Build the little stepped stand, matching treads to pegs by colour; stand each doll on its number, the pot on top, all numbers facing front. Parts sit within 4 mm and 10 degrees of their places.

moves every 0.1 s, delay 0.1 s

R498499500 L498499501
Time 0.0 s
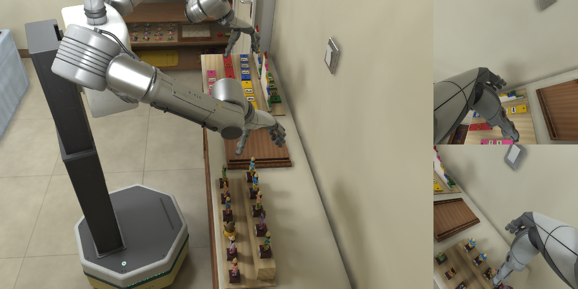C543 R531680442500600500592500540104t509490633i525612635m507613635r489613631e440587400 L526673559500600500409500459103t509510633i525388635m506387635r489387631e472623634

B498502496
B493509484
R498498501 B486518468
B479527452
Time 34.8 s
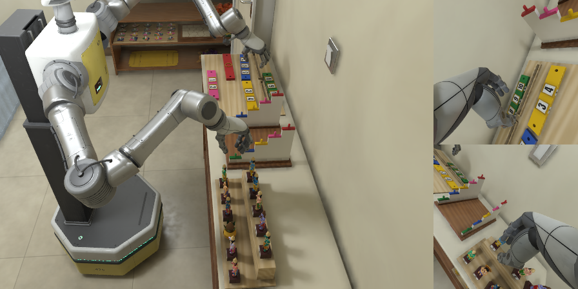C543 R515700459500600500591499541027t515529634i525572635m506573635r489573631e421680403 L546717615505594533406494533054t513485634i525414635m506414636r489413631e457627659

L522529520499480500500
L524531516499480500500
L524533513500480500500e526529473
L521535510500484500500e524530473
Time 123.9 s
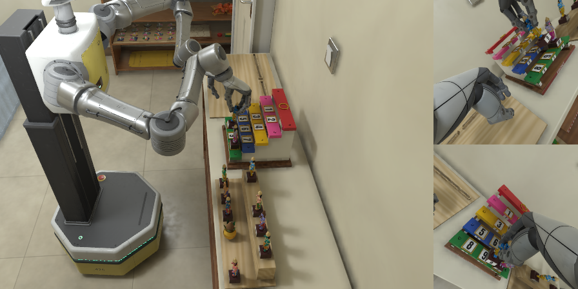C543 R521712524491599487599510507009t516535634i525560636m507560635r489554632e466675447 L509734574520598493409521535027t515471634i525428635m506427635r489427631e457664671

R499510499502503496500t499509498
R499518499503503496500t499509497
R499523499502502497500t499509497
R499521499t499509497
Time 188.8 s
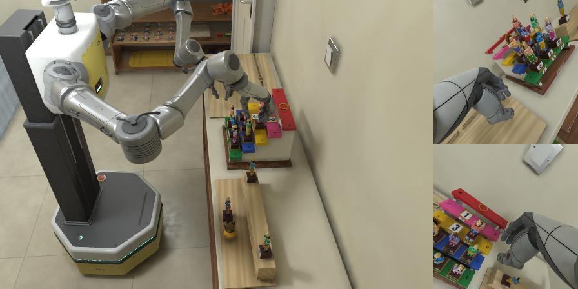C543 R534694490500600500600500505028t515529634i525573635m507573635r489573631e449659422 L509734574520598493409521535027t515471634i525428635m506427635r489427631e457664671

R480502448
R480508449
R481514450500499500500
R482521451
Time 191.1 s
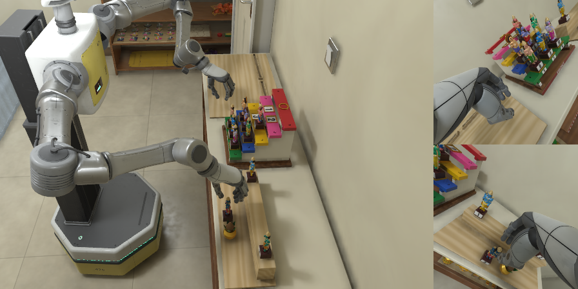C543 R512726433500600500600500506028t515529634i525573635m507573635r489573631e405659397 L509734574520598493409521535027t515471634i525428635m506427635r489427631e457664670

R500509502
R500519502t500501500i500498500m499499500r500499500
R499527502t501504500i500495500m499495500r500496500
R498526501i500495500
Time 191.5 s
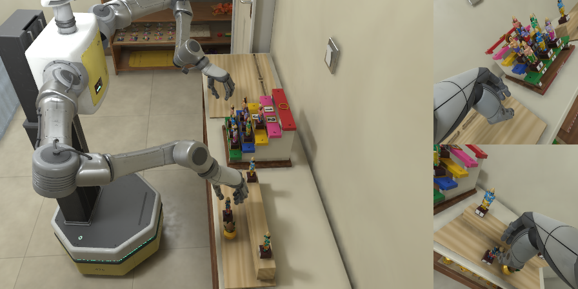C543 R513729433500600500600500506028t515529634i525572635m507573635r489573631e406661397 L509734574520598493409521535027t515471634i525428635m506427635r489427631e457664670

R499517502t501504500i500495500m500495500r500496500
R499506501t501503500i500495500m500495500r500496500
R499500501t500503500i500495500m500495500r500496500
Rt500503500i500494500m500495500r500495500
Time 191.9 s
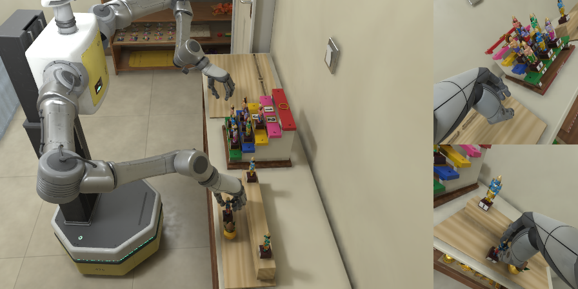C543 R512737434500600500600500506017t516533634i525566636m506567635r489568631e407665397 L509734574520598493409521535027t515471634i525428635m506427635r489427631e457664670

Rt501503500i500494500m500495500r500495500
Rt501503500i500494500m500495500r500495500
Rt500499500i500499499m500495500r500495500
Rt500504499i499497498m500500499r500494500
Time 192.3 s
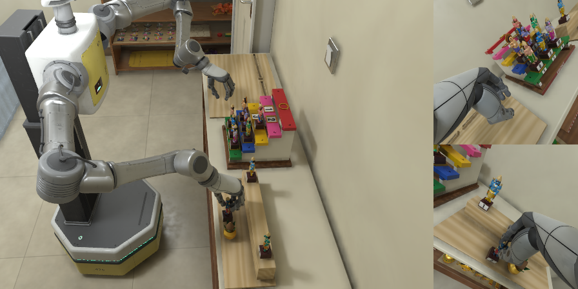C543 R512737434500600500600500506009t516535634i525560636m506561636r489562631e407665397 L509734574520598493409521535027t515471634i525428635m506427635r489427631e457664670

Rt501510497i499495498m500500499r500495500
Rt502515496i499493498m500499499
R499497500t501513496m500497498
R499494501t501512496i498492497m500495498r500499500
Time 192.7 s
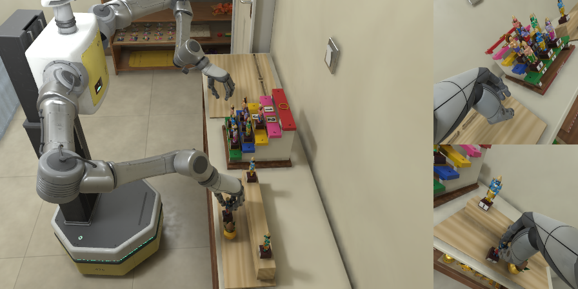C543 R512737434500600500600500506007t516537634i525559636m506561635r489556631e407665397 L509734574520598493409521535027t515471634i525428635m506427635r489427631e457664670

R499485505499499500500t501512497r500498500
R498476512t501511497
R497465524499500500500t501512496r500499500
R496460535499500501500t501512496
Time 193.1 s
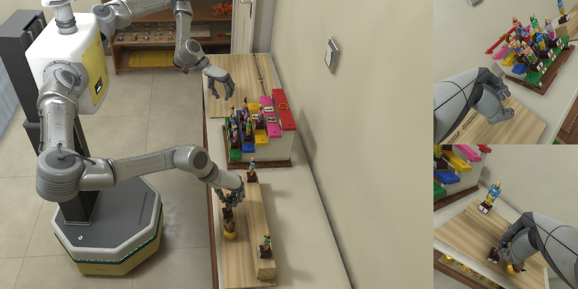C543 R512732435500600500600500507006t516537634i525559636m506561635r489554631e407663397 L509734574520598493409521535027t515471634i525428635m506427635r489427631e458664670

R497458542498500501500t501512496
R498459544498500502500t501512496
R500460544t501512496
R503460545499500501500t501512496e533492515
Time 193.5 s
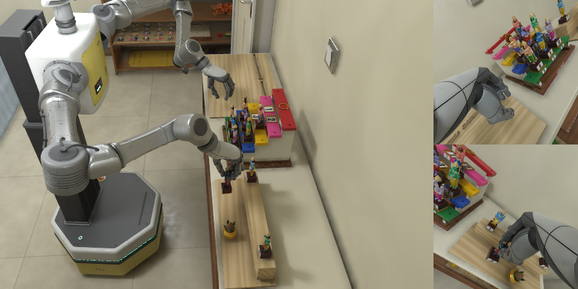C543 R512716451499600497600501507006t516538634i525559636m506561635r489554631e413660399 L509734574520598493409521535027t515471634i525428635m506427635r489427631e458664670

R507462545498500501500t500512496
R511462545498500501500t500512497
R515465545498500502500t500512497
R517466545t500512497
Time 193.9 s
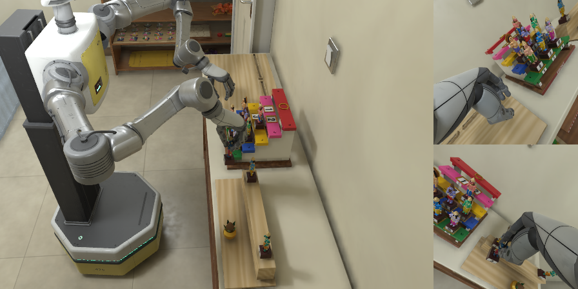C543 R515701469497600495600503506006t516538634i525559636m506561635r489554631e427657406 L509734574520598493409521535027t515471634i525428635m506427635r489427631e458664670

R518467545498499501500t500512496
R518468546t500512496
R518469547498500501500t500512496
R518471548498500501500t500512496e538484545
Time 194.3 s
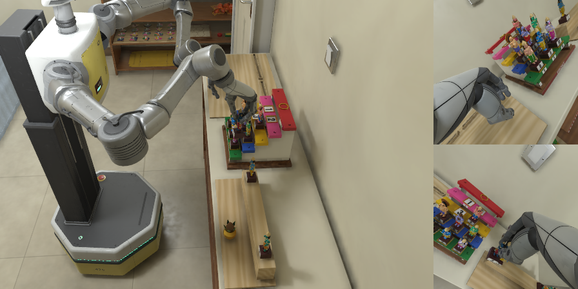C543 R523687487495600493600505507006t516538634i525559636m506561635r489554631e445653419 L509734574520598493409521535027t515471634i525428635m506427635r489427631e458664670

R517472549498500501500t500512496
R515473549498500501500t500512496
R515476550498500500500t500512496
R515481551498500500500t500512496
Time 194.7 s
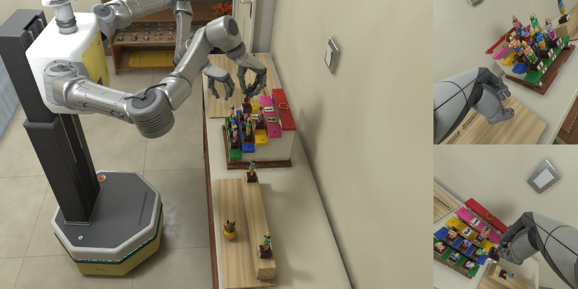C543 R531676507493599490599508507006t516538634i525559636m506561635r489554631e460647438 L509734574520598493409521534027t515471634i525428635m506427635r489427631e458664670

R516495550498500501500t500512496
R517512545498499501500t500512496
R517533533t500512496e515514534
R515545520t500512496
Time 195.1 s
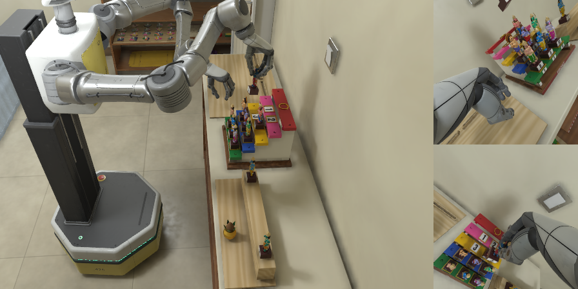C543 R538674527490599487599511507006t516538634i525559636m506561635r489554631e470644459 L509734574520598493409521534027t515471634i525428635m506427635r489427631e458664670

R510547509500500499500t500512496
R506541502t500512496
R503526499t500512496
R500511499t500512496
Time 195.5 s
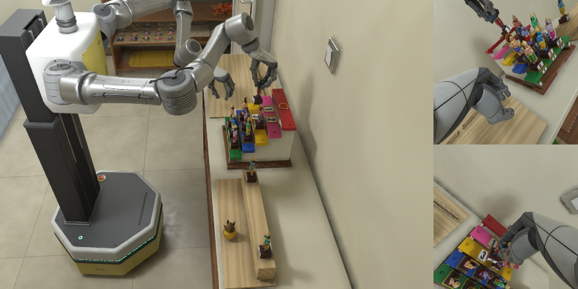C543 R543692533490598486599511507006t516538634i525559636m506561635r489554631e473653465 L509734574520598493409521535027t515471634i525428635m506427635r489427631e458664670

R499502499t499512496
Rt499512497i499493498
Rt499512497
Rt499512496
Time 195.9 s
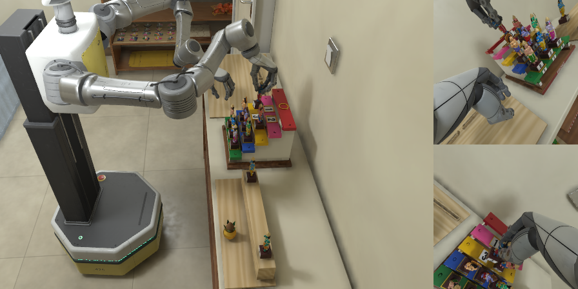C543 R544695533491599486599510507006t516538634i525559636m506561635r489554631e473655464 L509734574520598493409521535027t515471634i525428635m506427635r489427631e457664671

Rt499512496
Rt499512496m500495497
R498499498t499512496
R498499497t499512496
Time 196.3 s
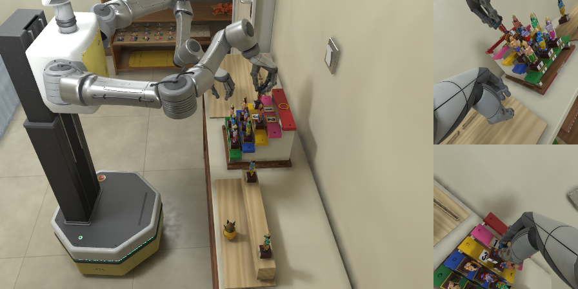C543 R544695533491599486599510507006t516538634i525559636m507561635r489554631e473655464 L509734574520598493409521534027t515471634i525428635m506427635r489427631e457664671

Rt499512496
Rt499512496
Rt499512496
Rt499512496
R499499499501502500500t499512496
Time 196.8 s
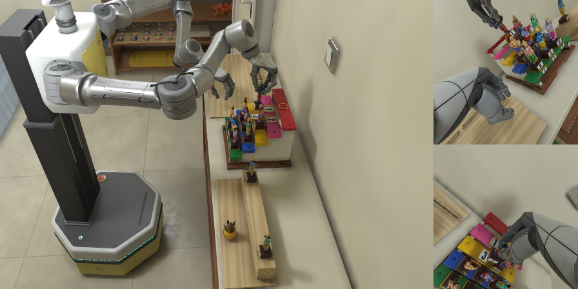C543 R544695533491599486599510507006t516538634i525559636m507561635r489554631e473655464 L509734574520598493409521535027t515471634i525428635m506427635r489427631e457664670

R499501499502504500500t499512496
R499506499503506501500t499512496
R499512499503507501500t499512496m499495498
R499517499503506501500t499512496
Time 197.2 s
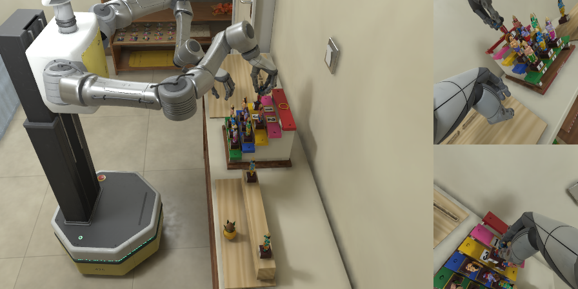C543 R544697533489599490599511501006t516538634i525559636m507561635r489554631e473656464 L509734574520598493409521535027t515471634i525428635m506427635r489427631e457664670

R499520499t499512496
R499517499501502500500t499511496
R499512499t499512496e500505500
R500506501t499512496
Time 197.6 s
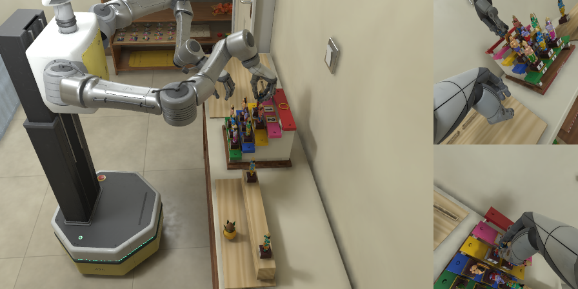C543 R544704533488599492599512496006t516538634i525559636m506561635r489554631e473661464 L509734574520598493409521535027t515471634i525428635m506427635r489427631e457664670

R503501503t499512496
R502500503502500498500t499512496
R497500497505500495500t499512496
R492501491509500493500t499512496
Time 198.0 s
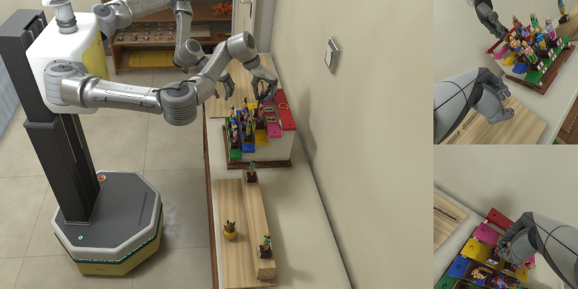C543 R545706534490599494599510496006t516538634i525559636m506561635r489554631e474661464 L509734575520598492409521535027t515471634i525428635m506427635r489427631e457664671

R490501488510500492500t499512496
R492501491508500493500t498511496
R496500496505500496500t498511496
Rt498512496
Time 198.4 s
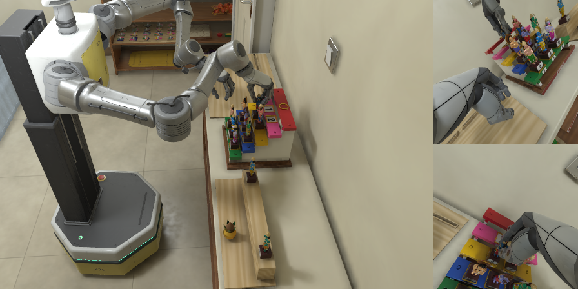C543 R542706531501600506600500497006t516537634i525559636m506561635r489554631e470666453 L509734574520598493409521535027t515471634i525428635m506427635r489427631e457664671

Rt498512496
Rt498512496
Rt498512496
Rt498509497i499494498m500497499
Rt499504499i500498499m500499499
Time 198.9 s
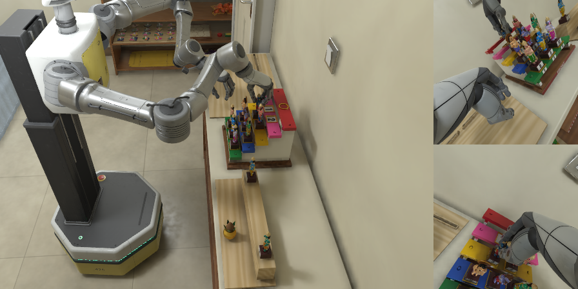C543 R543706531501600507600499497006t516537634i525559636m506561635r489554631e469667452 L509734574520598493409521535027t515471634i525428635m506427635r489427631e457664671

R498498500t500499500i500501500m500501500
Rr500501500
Ri500501500m500501500r500502500
R499499499t500499500i500501500m500501500r500502500
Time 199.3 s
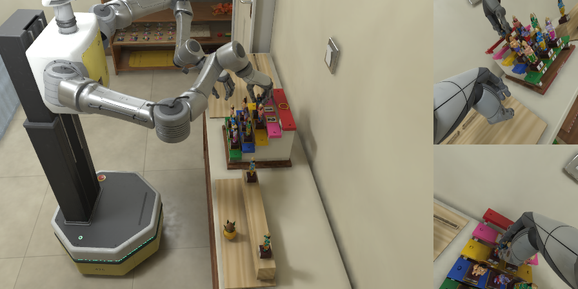C543 R542706531501600506600500497009t516536634i525560636m506562635r489554631e469667452 L509734574520598493409521535027t515471634i525428635m506427635r489427631e457664671

Rt500498500i500503500m500503500r500503500
Rt499494500i500507500m500507500r500508500
R499498499t499492500i500512500m500509500r500514500
R499490499r500510500
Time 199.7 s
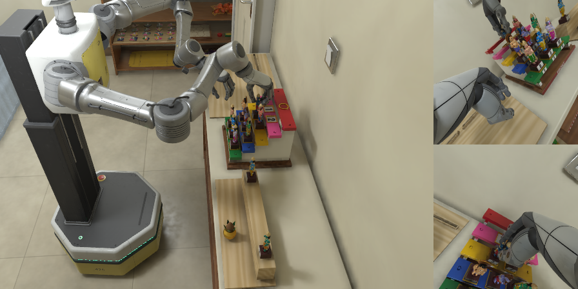C543 R542706531501600506600500497018t515532634i525565636m506567635r489560631e469667452 L509734574520598493409521535027t515471634i525428635m506427635r489427631e457664671

R499479499t500497500i500505499r500510500
R499468499t500501500r500506500
R499462495
R500462483499499500500
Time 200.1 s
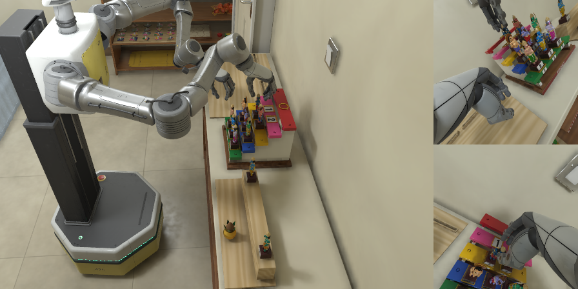C543 R543697531501600507600499497028t515528634i525572635m506572635r489572631e469663452 L509734574520598493409521535027t515471634i525428635m506427635r489427631e457664671

R502468468e491482482
R503482455e486490472
R504497447e483500467
R503508443500499500500e481505466
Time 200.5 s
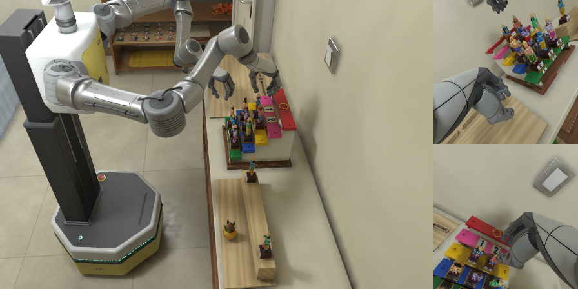C543 R544687517501600506600499498027t515529634i525572635m506572635r489573631e466656446 L509734574520598492409521535027t515471634i525428635m506427635r489427631e457664670

R503511443
R501511444499499500500
R500509445
R498508444499499500500
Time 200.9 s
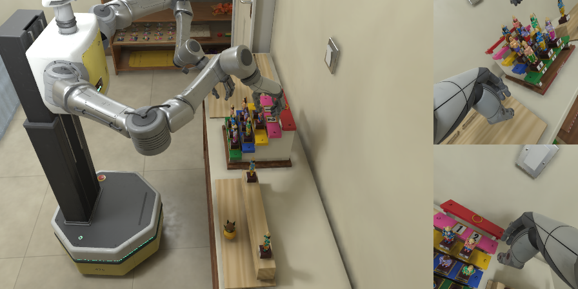C543 R545691494501600505600499499027t515529634i525572635m506572635r489573631e457658431 L509734574520598493409521535027t515471634i525428635m506427635r489427631e457664671

R497508443499499500500
R496506443499499500500e477499476
R495505444499498500500e475496477
R494503445499498500500
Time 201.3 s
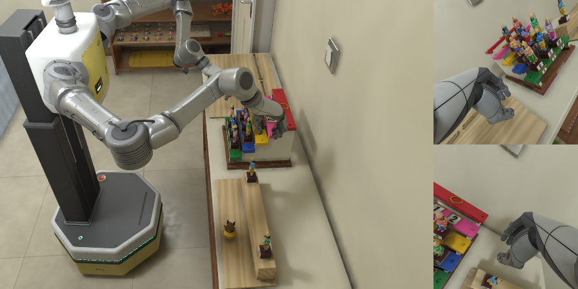C543 R544694470500600504600500501027t515529634i525572635m506572635r489573631e446660419 L509733574520598493409521535027t515471634i525428635m506427635r489427631e457664671

R493505445499499500500
R494502444498499500500
R494503444498498500500
R494503445
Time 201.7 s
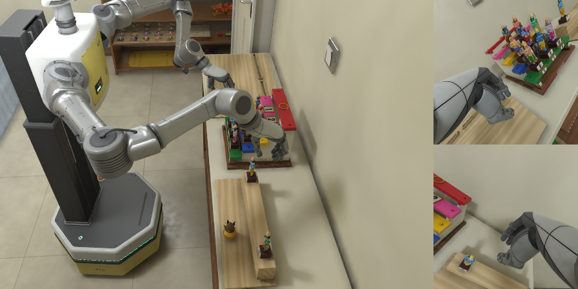C543 R541697447500600502600500503027t515529634i525572635m506572635r489573631e435658411 L509734574520598493409521535027t515471634i525428635m506427635r489427631e457664671

R494504445499499500500
R494504444499499500500
R495505445499499500500e489499494
R496506445499499500500e495498497
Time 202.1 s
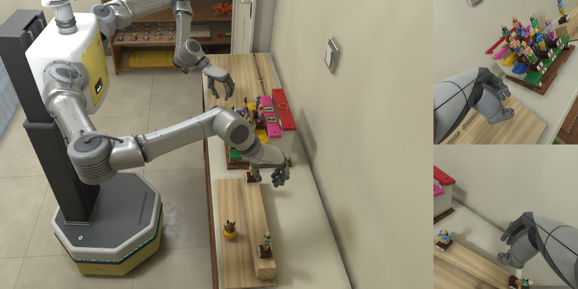C543 R539699423500600501600500506027t515529634i525572635m506572635r489573631e427658406 L509734574520598493409521535027t515471634i525428635m506427635r489427631e457664671

R498508445
R499510445
R500512448499500499500
R500514458
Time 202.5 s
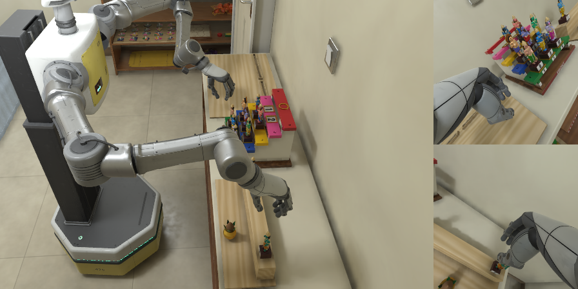C543 R538703400500600501600500507027t515529634i525572635m506572635r489573631e425659405 L509734574520598493409521535027t515471634i525428635m506427635r489427631e457664671

R499515470499500500500
R499511485
R499506495
hold
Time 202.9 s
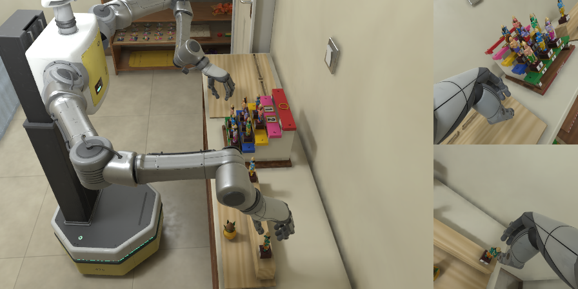C543 R538709389500600501600500507027t515529634i525572635m506572635r489573631e427662406 L509734574520598493409521535027t515471634i525428635m506427635r489427631e457664671

hold
hold
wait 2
R499498503
R499498504
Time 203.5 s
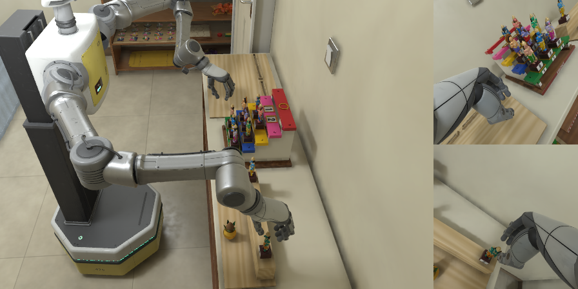C543 R538709389500600500600500507027t515529634i525572635m506572635r489573631e427662406 L509734574520598493409521535027t515471634i525428635m506427635r489427631e457664671

hold
hold
hold
R499509502
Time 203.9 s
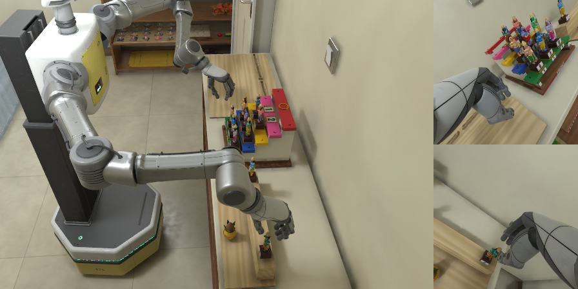C543 R538709390500600500600500507027t515529634i525572635m506572635r489573631e427662405 L509734574520598493409521535027t515471634i525428635m506427635r489427631e457664671

R499519503t500502500m501498500r500499500
R498526502t501505500i500496500m501495500r500495500
R498525501m500495500
R498517501t501504500m500495500r500495500
